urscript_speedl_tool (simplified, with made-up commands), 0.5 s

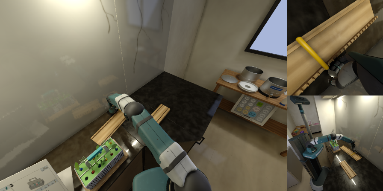R -253 795 664, 13 66 74, -51 68 -52, 21, tips 15 29 124, 24 64 125, 6 65 125. Base. Camera 820, 0 69 72, 100 0 0

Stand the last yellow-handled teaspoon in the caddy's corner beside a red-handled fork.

speedl(in_tool([0.000, 0.000, 0.000, 0.00, 0.00, 0.00]), a=5)
rq_move(222)
set_thumb([0.000, 0.008, 0.002])
set_index([0.000, -0.011, 0.000])
set_middle([0.000, -0.008, -0.002])
set_base([0.000, 0.000, 0.000])
